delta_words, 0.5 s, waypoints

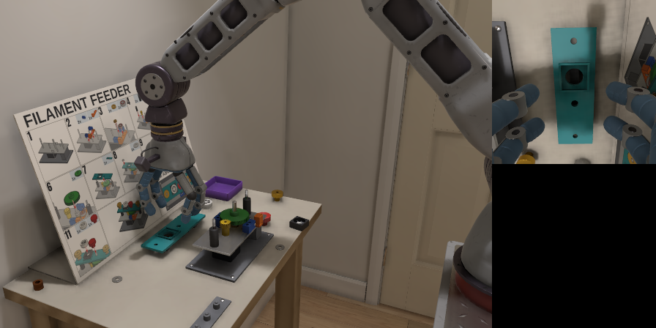R -147 430 832, 0 100 -1, -90 1 43, 61, tips 18 -39 147, 18 38 147, -18 37 147, -18 -38 146. Base. Camera 495, 0 37 93, 100 1 0

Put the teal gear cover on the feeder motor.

R down 13 away 1 tipaway 0 close 5t500503500i500499500m500499500r500502500 B500500500
